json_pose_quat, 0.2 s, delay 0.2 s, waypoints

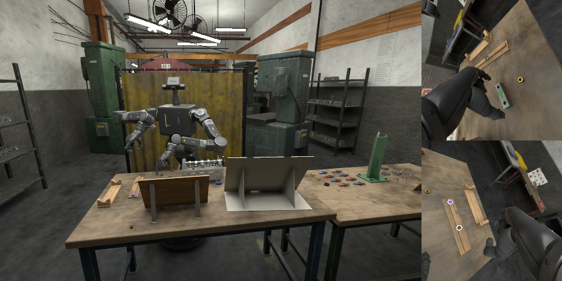R 532 -46 203, -5 -10 -99, 90 -43 0, 18, tips 17 24 107, 17 70 108, 6 43 74, -10 40 66, -22 39 60. L 449 107 54, 18 19 -97, -73 68 0, 61, tips 15 5 124, 15 -98 126, 7 -43 74, -10 -40 66, -21 -40 59. Base. Camera 1533 757 590, -92 -28 -26, -29 96 -1
{"right": {"position": [0.532, -0.046, 0.203], "rotation": [0.027, 0.844, 0.533, -0.047], "gripper": 0.018, "thumb": [0.017, 0.024, 0.107], "index": [0.017, 0.070, 0.108], "middle": [0.006, 0.043, 0.074], "ring": [-0.010, 0.040, 0.066], "little": [-0.022, 0.039, 0.060]}, "left": {"position": [0.449, 0.107, 0.054], "rotation": [0.121, -0.394, 0.910, 0.050], "gripper": 0.061, "thumb": [0.015, 0.005, 0.124], "index": [0.015, -0.098, 0.126], "middle": [0.007, -0.043, 0.074], "ring": [-0.010, -0.040, 0.066], "little": [-0.021, -0.040, 0.059]}, "base": [0.000, 0.000, 0.000]}

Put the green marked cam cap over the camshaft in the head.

{"right": {"position": [0.531, -0.045, 0.203], "rotation": [0.027, 0.842, 0.537, -0.046], "gripper": 0.019, "middle": [0.007, 0.043, 0.072], "ring": [-0.010, 0.040, 0.065], "little": [-0.021, 0.038, 0.059]}, "left": {"position": [0.449, 0.108, 0.027], "gripper": 0.060, "thumb": [0.015, 0.004, 0.124], "index": [0.015, -0.097, 0.126], "ring": [-0.010, -0.040, 0.065]}}
